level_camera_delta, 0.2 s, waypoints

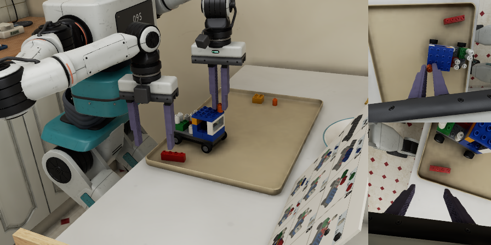R -105 473 838, 0 100 0, 95 0 -31, 74. L 66 439 957, 0 100 0, -94 0 35, 14. Base. Camera 1310, -3 45 89, 100 7 0

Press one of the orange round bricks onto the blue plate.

R500500500 L500500500500500500515 B500500500
